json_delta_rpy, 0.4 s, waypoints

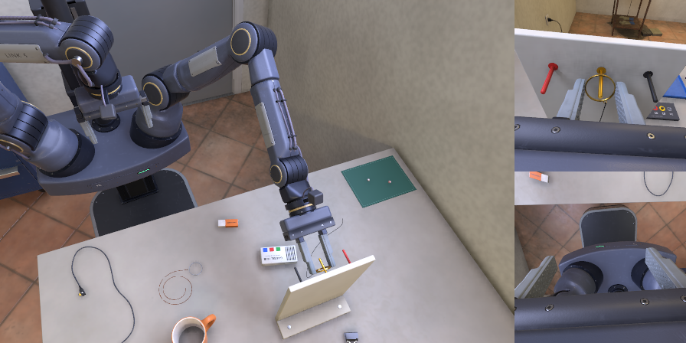R 305 49 394, 0 0 -100, 0 -100 0, 110. L 716 355 243, 93 -6 -37, -7 -100 0, 37. Base. Camera 886 72 1026, -48 27 -83, 42 91 6

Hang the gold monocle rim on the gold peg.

{"right": {"position": {"x": 0.1, "y": 0.0, "z": 0.0}, "rotation": {"roll": 0.1, "pitch": -0.1, "yaw": 0.0}}, "left": {"position": {"x": -0.2, "y": 0.4, "z": -0.3}, "grip": 0.44}}
